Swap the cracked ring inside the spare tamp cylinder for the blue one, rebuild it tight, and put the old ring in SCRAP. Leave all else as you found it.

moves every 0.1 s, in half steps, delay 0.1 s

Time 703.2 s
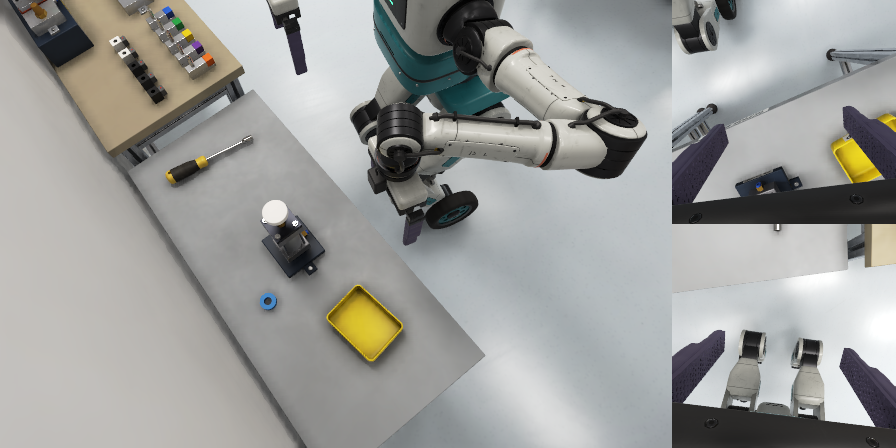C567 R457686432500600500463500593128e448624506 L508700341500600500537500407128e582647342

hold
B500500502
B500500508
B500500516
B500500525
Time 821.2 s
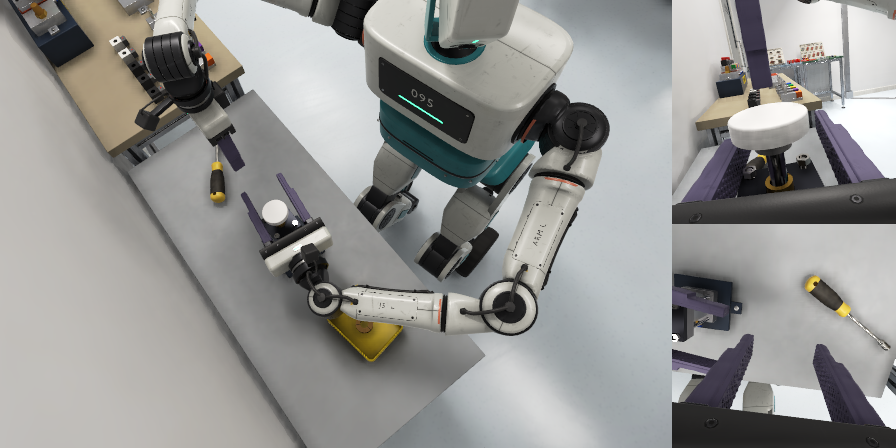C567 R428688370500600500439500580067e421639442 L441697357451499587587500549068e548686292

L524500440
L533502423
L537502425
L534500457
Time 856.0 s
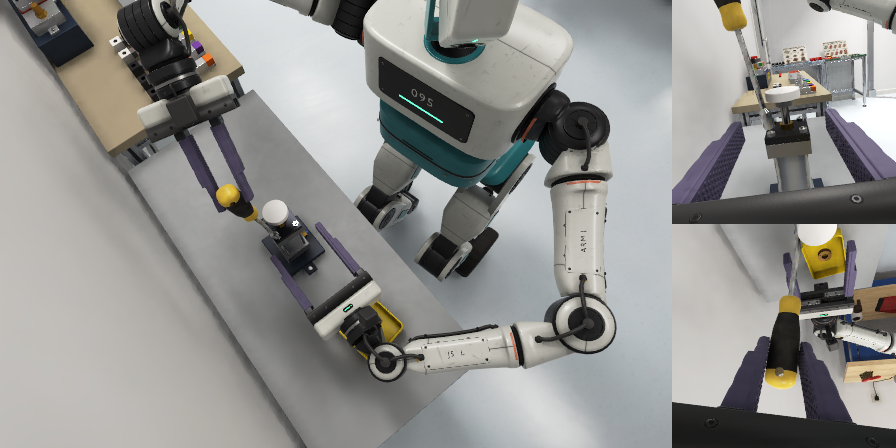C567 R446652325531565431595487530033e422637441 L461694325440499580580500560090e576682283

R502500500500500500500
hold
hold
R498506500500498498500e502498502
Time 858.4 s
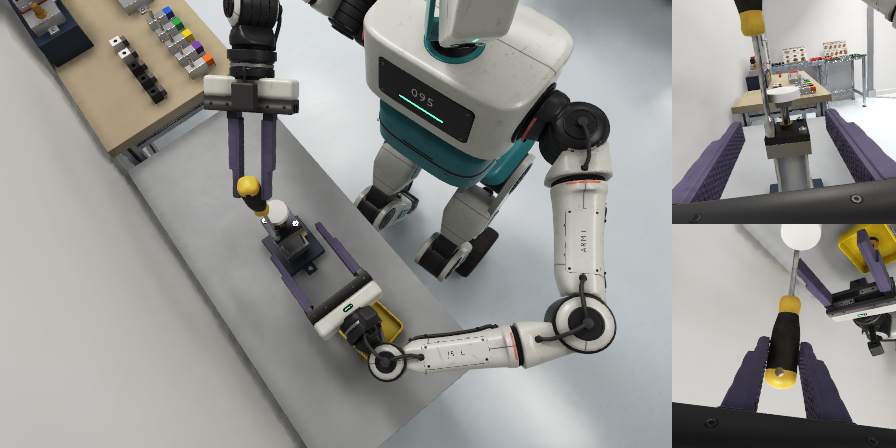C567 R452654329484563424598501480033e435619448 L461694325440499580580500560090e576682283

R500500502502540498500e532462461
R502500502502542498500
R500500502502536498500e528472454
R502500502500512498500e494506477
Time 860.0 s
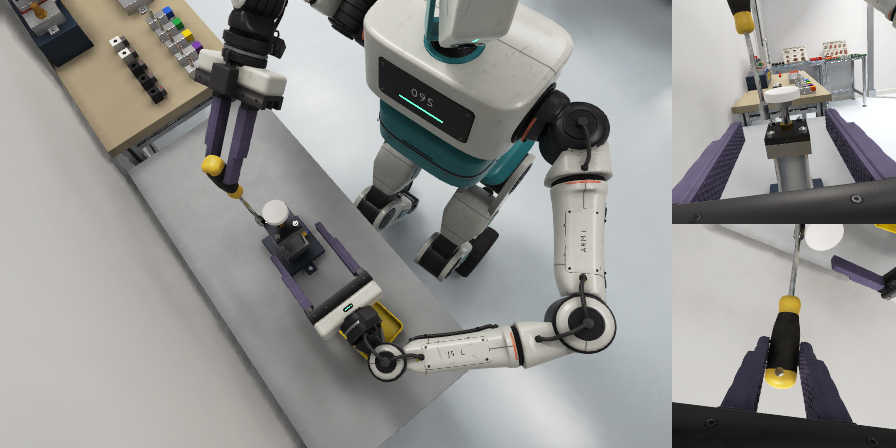C567 R438652338466565432584488447033e432623451 L461694325440499580580500560090e576682283

hold
R500500500
hold
hold
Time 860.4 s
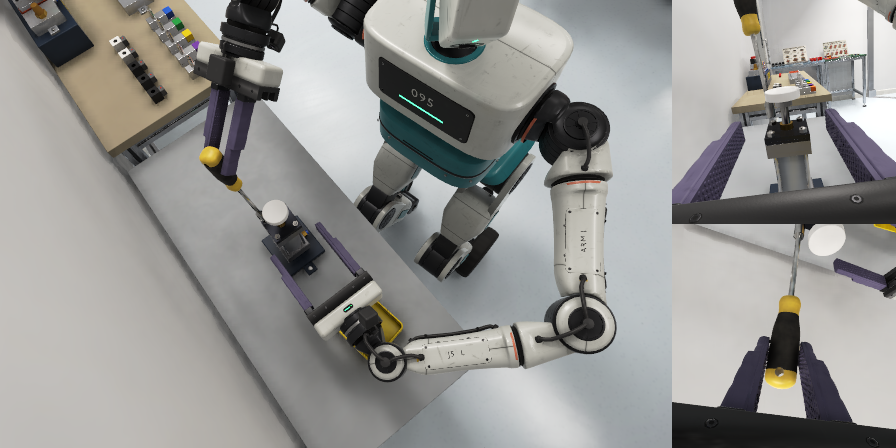C567 R438652341466565432582486445033e432625454 L461694325440499580580500560090e576682283

R500500502500508500500
R500500504500516500500e517478491
R502498504500518500500
R502498504498518500500
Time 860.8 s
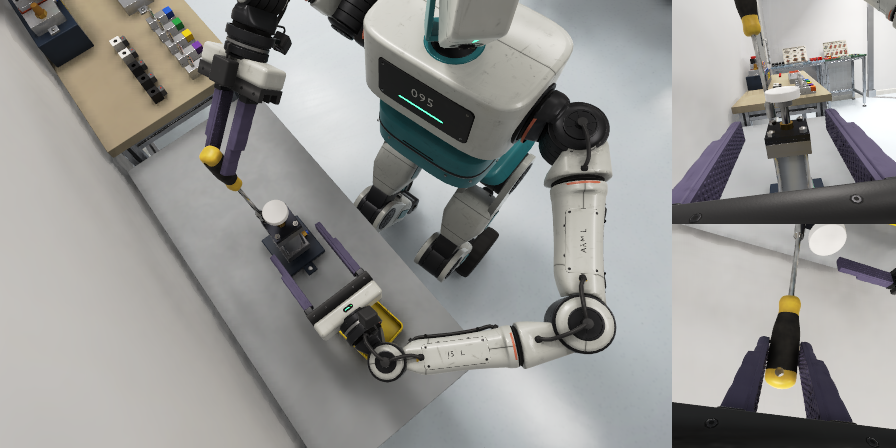C567 R438652341461565435578486439033e433622453 L461694325440499580580500560090e576683283

R500506502
R500512500
R504510498502500500500
R506502497
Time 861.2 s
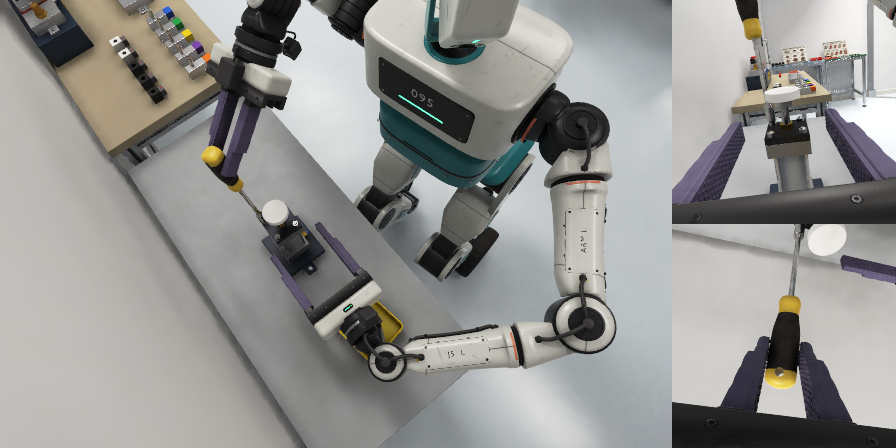C567 R438653341457564437574485434033e435620452 L461694325440499580580500560090e576683283

R509500495
R509500495
R509502495
R510500495
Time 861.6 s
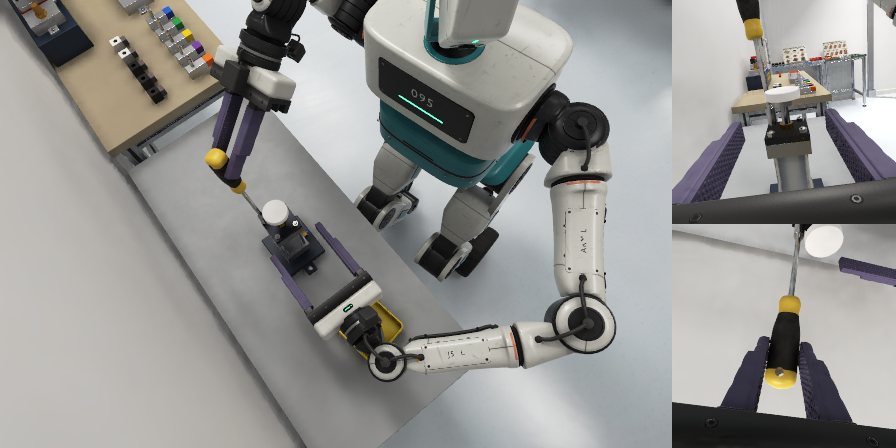C567 R439654341456565438574487434033e436618449 L461694325440499580580500560090e576683283

R517500491502500504500
R523500486505500510500
R526500484509498513500
R521500486509502513500e518478461
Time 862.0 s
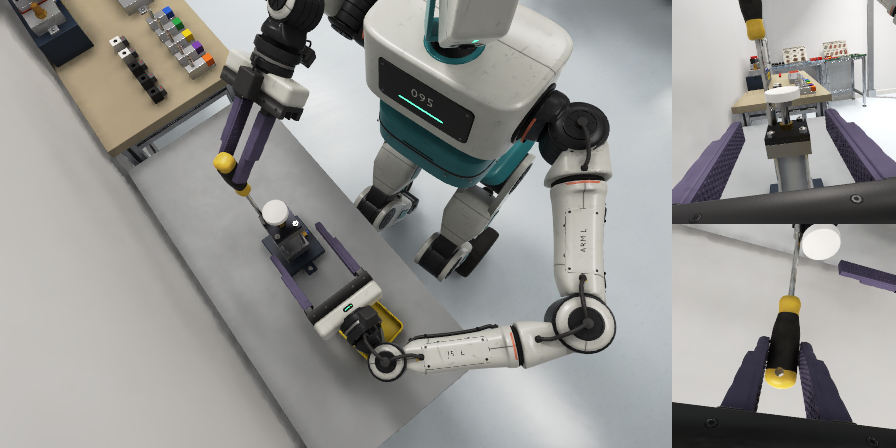C567 R443654339451564441574495433033e439615445 L461694325440499580580500560090e576683283

R513500493505516507500e518482451
R504498498502530502500e529476448
R500500502500536500500
R500500502500538500500
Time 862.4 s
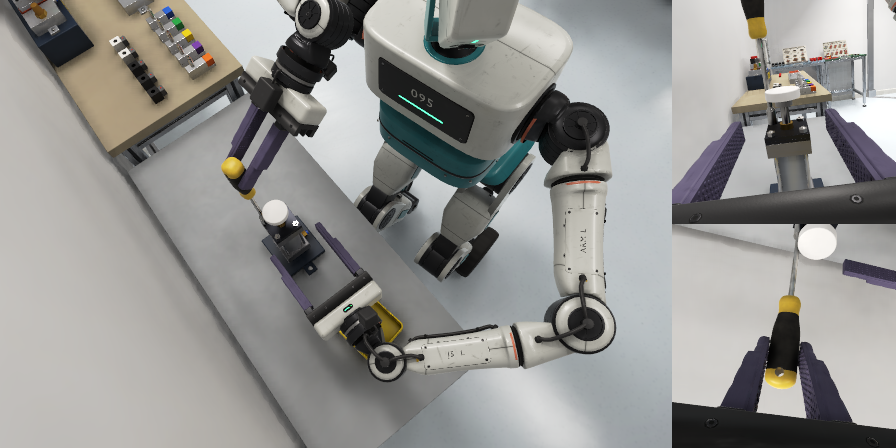C567 R445654337438563453561501421033e446608432 L461694325440499580580500560090e576683283

R500500502500538498500
R500500502500538498500
R502500502500538500500
R502500504500538500500
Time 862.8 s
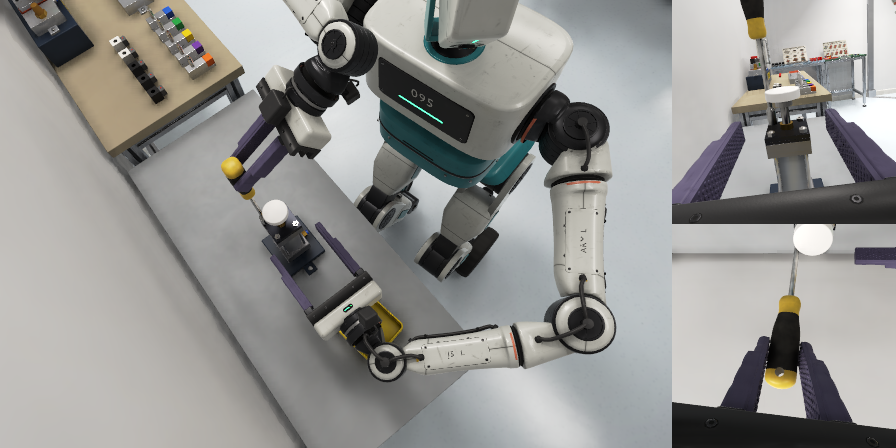C567 R444654338428563470539501408033e453605423 L461694325440499580580500560090e576683283

R502500502500538500500e550490452
R500500502500538498500
R502500502500538500500
R502500502500534500500
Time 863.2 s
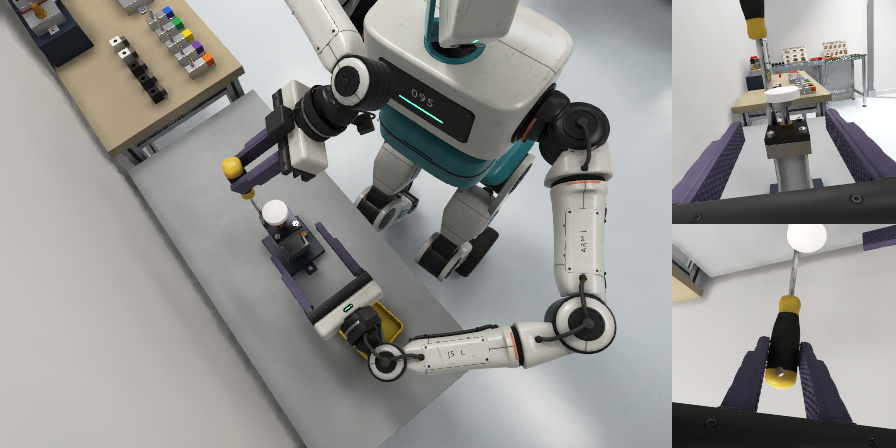C567 R444654338423563492512501401033e464603412 L461694325440499580580500560090e576683283

R502500502500510500500e515498489
R502498502500486498500
R500492502500484498500
R498486500
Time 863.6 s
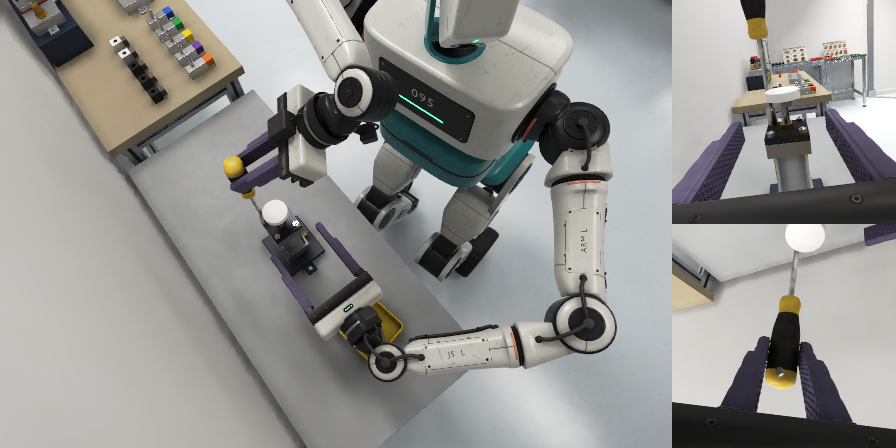C567 R445653338423563493509500400033e466603411 L461694325440500580580500560090e576682283

R492484501
R482484502
R467486505
R463490505
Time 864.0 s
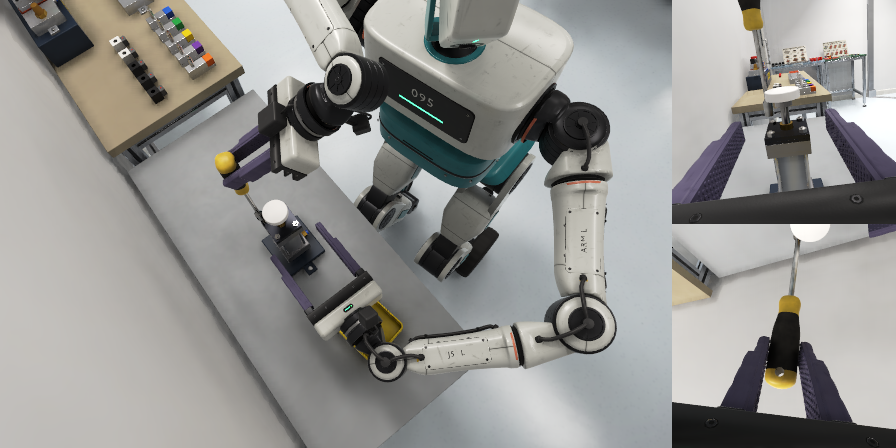C567 R441650339423564493509501400033e464603412 L461694325440499580580500560090e576682283

R478496504
hold
R500500500500500502500
hold
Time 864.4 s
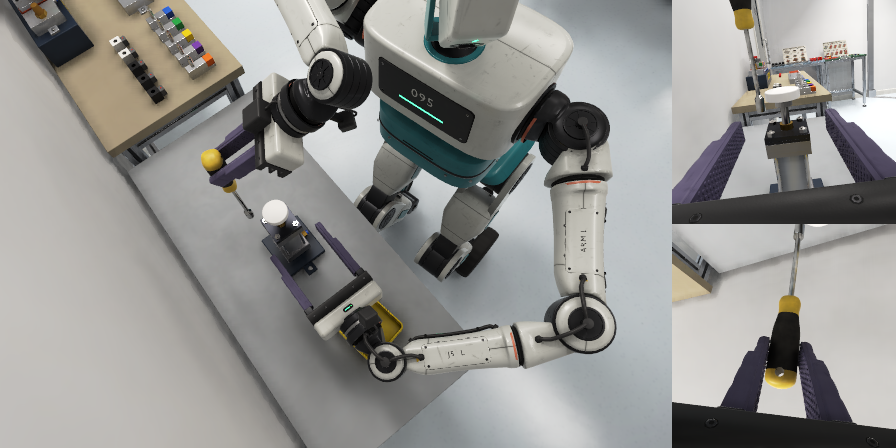C567 R438650339423563493510501400033e462603414 L461694325440499580580500560090e576682283

R498500500500498500500
R490508505509492495500
R479520510517484489500
R469534515526476484500
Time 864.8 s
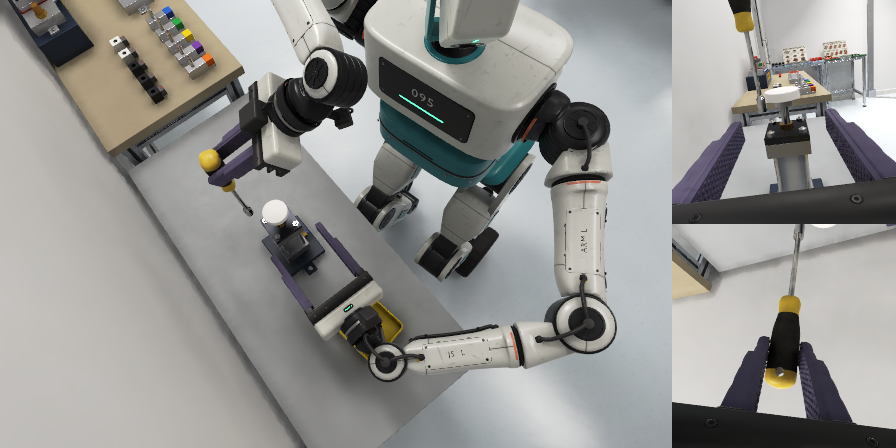C567 R436651340425565493514505401033e461604414 L462694325440499580580500560090e576682283

R462544519530470481500
R460550518532466479500
R460554517534466479500
R464558517534468479500
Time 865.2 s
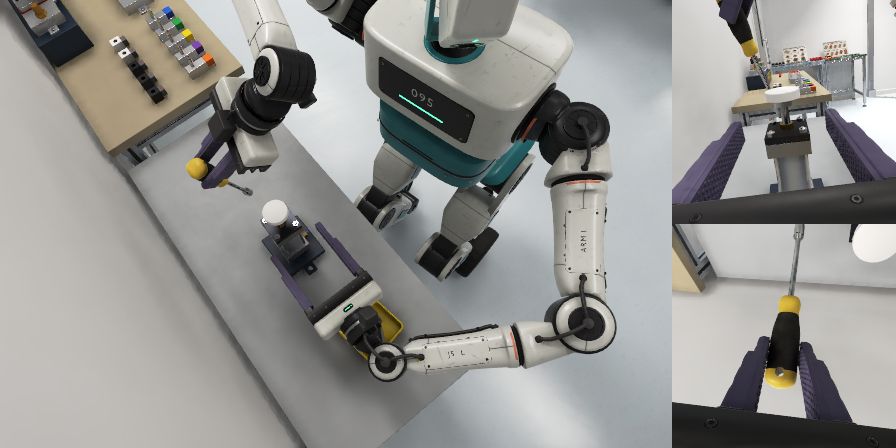C567 R427663344439579494542526413033e447611420 L461694325440500580580500560090e576682283

R464562517534468477500
R466564517534468477500
R468568519534468477500
R472570522534470475500e471536491
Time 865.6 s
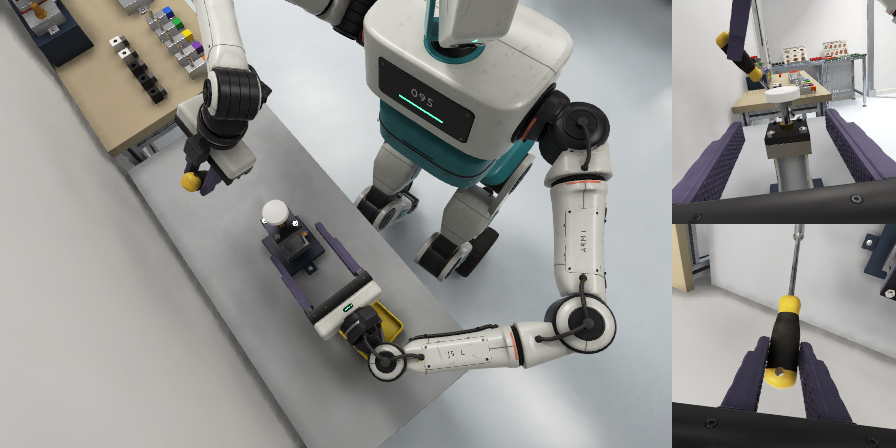C567 R419677348454589503566537434033e437619420 L461694325440500580580500560090e576682283

R474574524534470475500e473536488
R476576526532470475500
R475576528534470475500
R479578532535470473500
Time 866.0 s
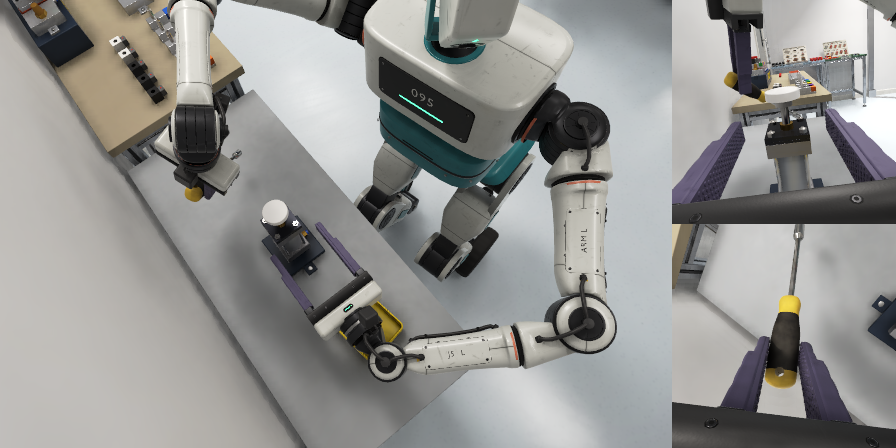C567 R414692353468593516583536458033e433626417 L461694325440500580580500560090e576682283

R483578535535470473500
R484580541534470475500
R486580545534472475500 L502498498500500500503
R486578549535474473500 L507490491
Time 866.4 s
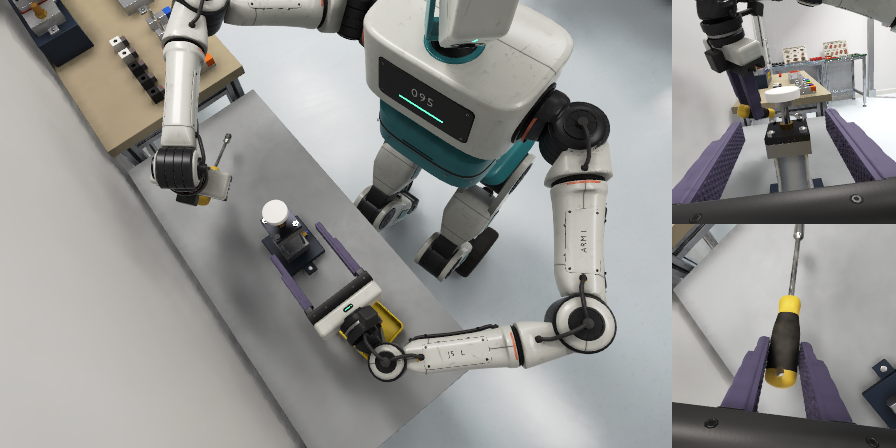C567 R410711362482591538597523490033e427639411 L462694325440500580580500560090e576682283

R485574551535474471500 L514478479500500500505
R486568549532476475500 L521472472
R488562545528480478500 L523470470500500500503
R491548529517486487500 L523468470
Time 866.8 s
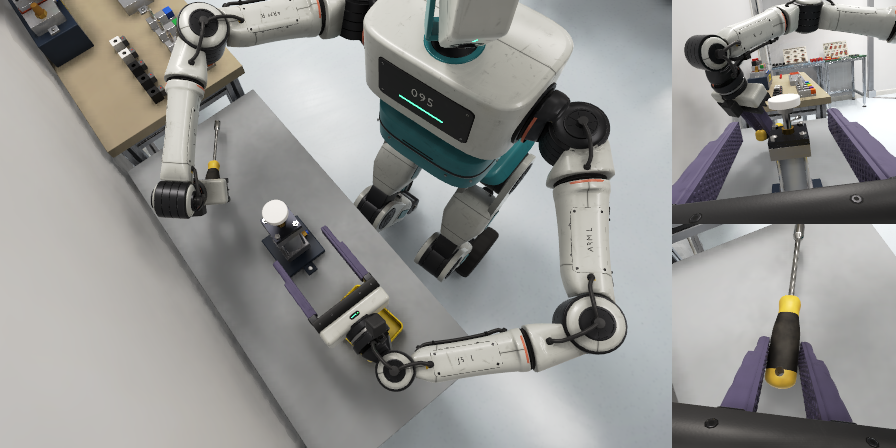C567 R407727373491582556599504511033e425651406 L466688320440500580580499560098e580680283

R497536514509494495500 L523468470
R500528504502498498500e501512492 L521470472
R500524502500500500521e501508494 L518476478
R500514500500500500500e500506496 L509486489
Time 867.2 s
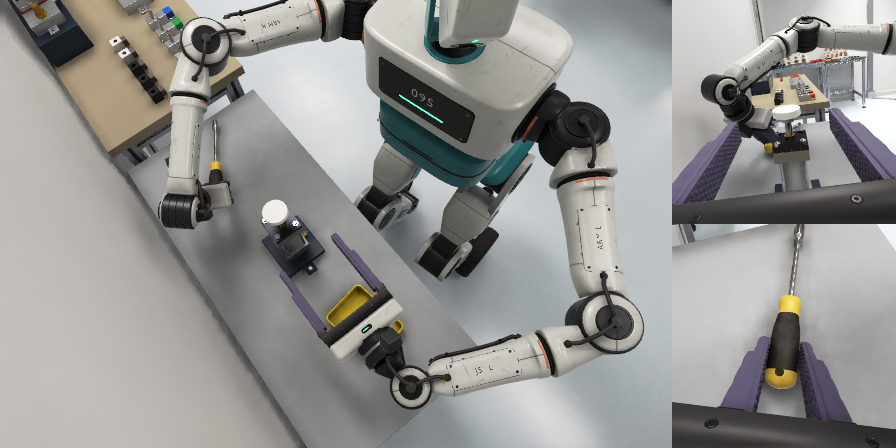C567 R406733375491580559599500514033e424654405 L470682314440500580580500560098e582677282

Re500504496 L502494496500500500503
hold
hold
hold
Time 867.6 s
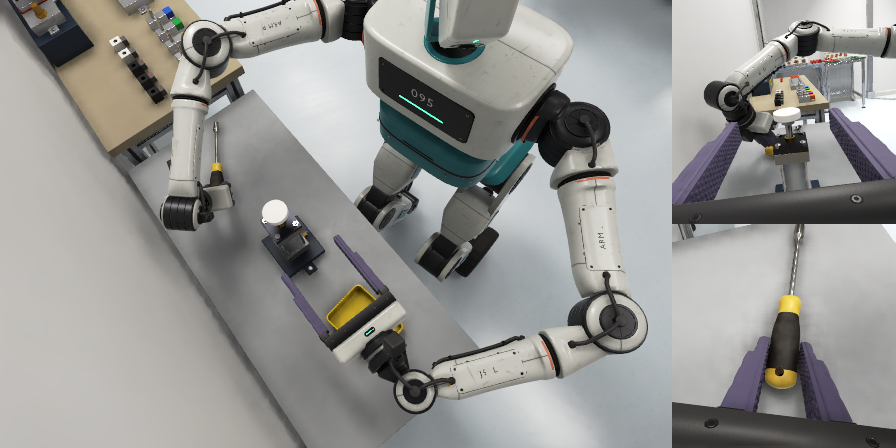C567 R406735375491580559599500514033e425655404 L470681313440500580580499560098e583676282

L500500500500500500503
hold
hold
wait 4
R501482494
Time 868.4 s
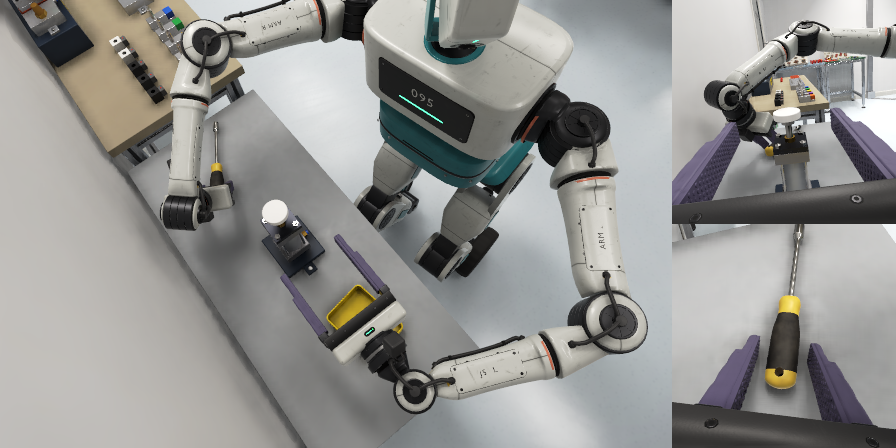C567 R406734375491580559599500514054e424655404 L470681313440500580580499560101e583676282

R501464488
R503454484
R503452484498500500500
R503460492490500499500
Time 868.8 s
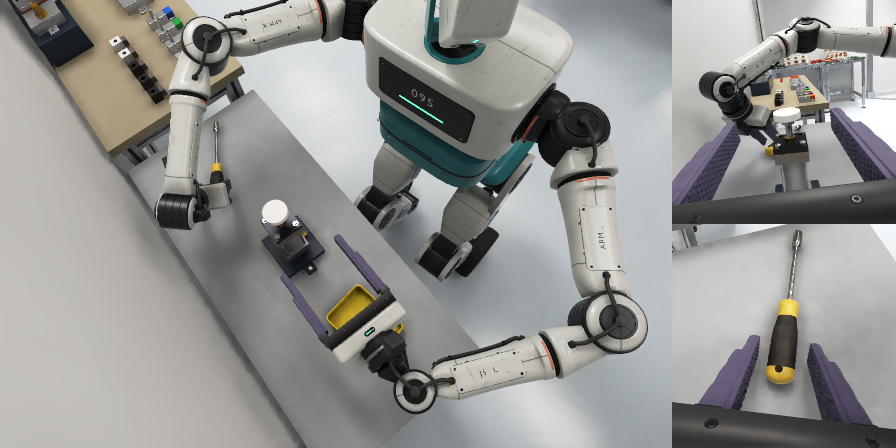C567 R407727372491580559599500514054e426651404 L470681313440500580580499560101e583676282

R500470502480500496500
R499488516464500495500
R498500522452500494500
R498502524447502491500
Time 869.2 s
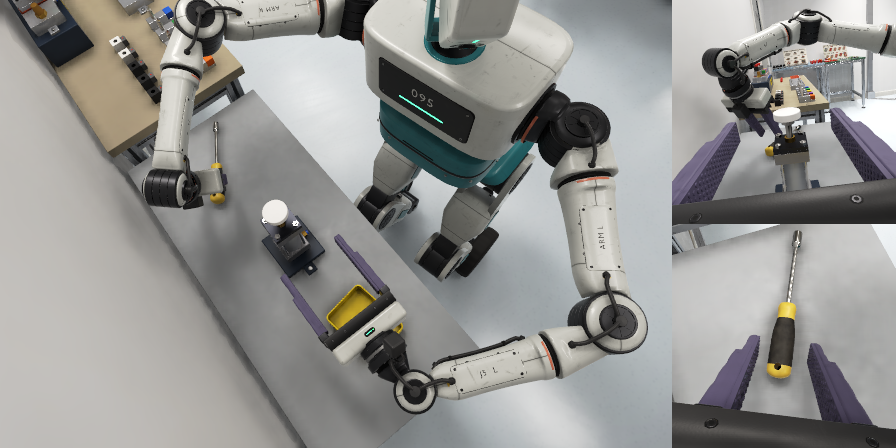C567 R407722373493589546599501514054e422647415 L470681313440500580580499560101e583676282

R498500520447502491500e485508645
R497500514454502494500
R497498508464500495500
R498498504480500496500
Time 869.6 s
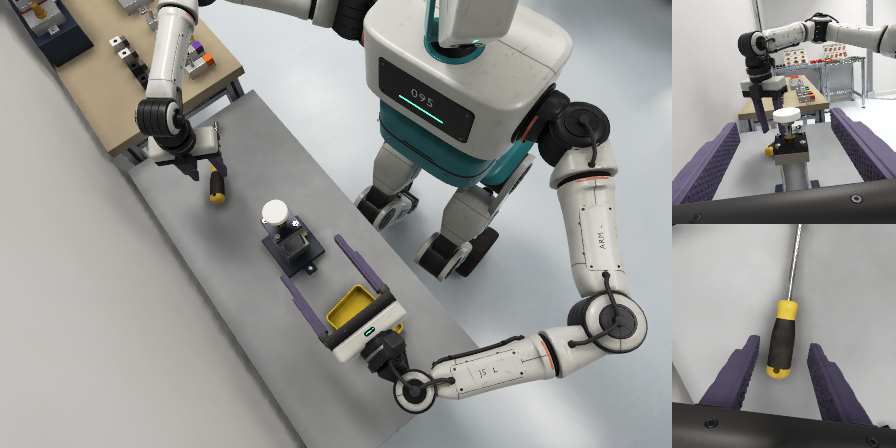C567 R406722377498600506599501513054e418649450 L470681313440500580580500560101e583677282

hold
hold
R500502500500500500500
hold
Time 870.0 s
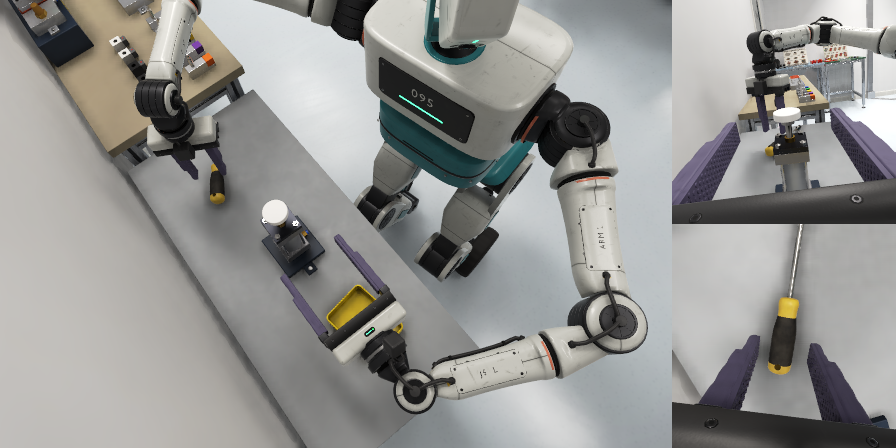C567 R406722378500600500599500513054e419650452 L470681313440500580580499560101e583677282

hold
R502520500
R502542500
R500554500502502498500
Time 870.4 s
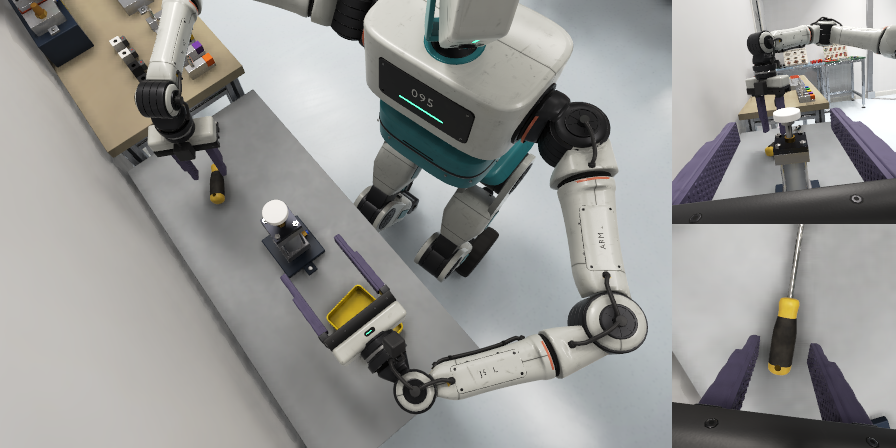C567 R406725378500600500599500513054e418652452 L470681313440500580580500560101e583677282

R500554498
R500544498
R500532500
R500518500
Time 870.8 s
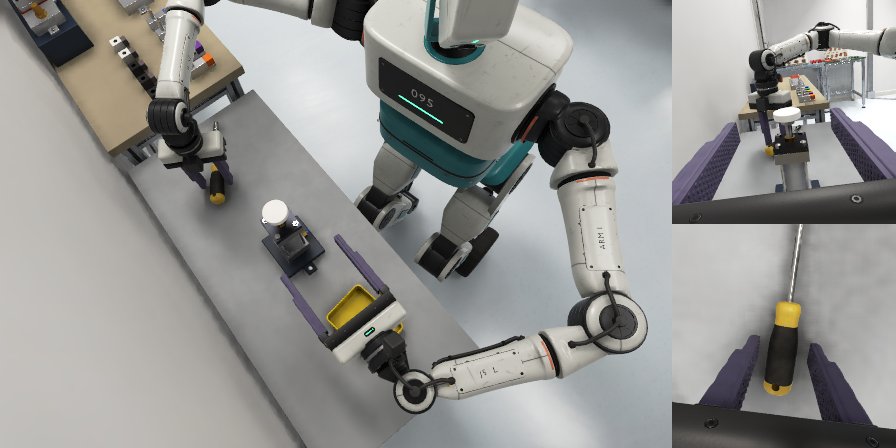C567 R406735378500600501599500512054e417655450 L470681313440500580580499560101e583676282

hold
hold
R500500500500500500460
R500500500500500500460
R500500500500500500460
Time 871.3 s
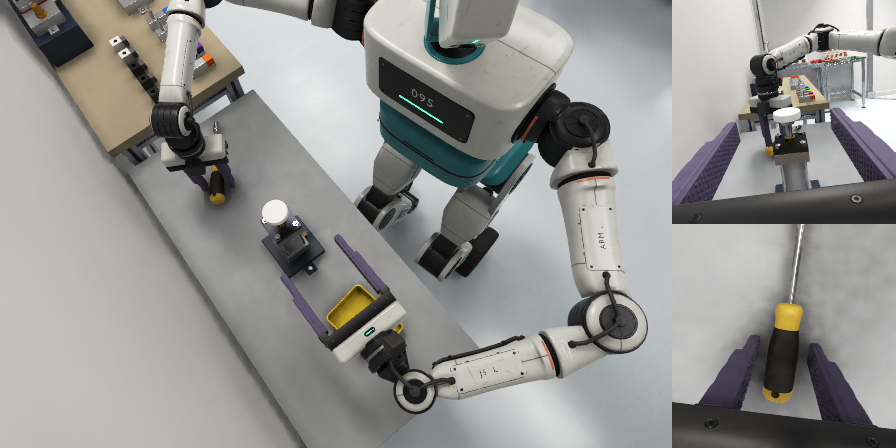C567 R406737377500600501599500512054e417655450 L470681313440500580580500560101e583677282

hold
R500500500500500500463
hold
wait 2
R498484502500504500500
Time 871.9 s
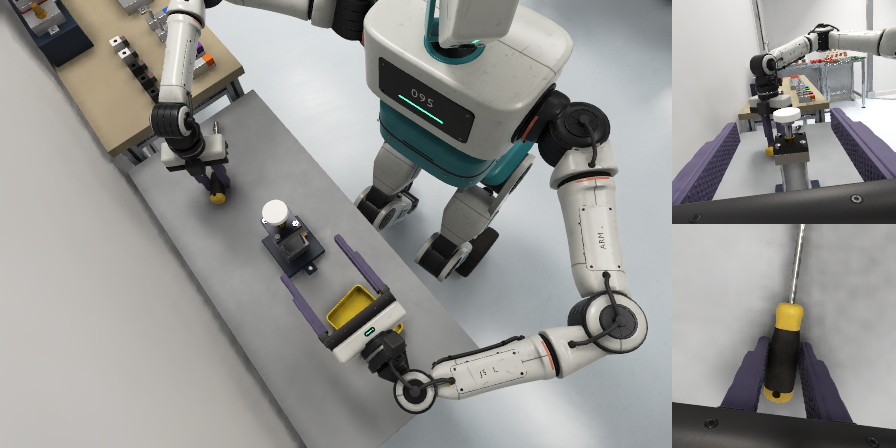C567 R406737377500600501599500512033e417655450 L470681313440500580580499560101e583677282

R493470505500512500500
R483464511504528500500e504482502
R474468516506540501500e503482494
R470476515506548501500e502488498
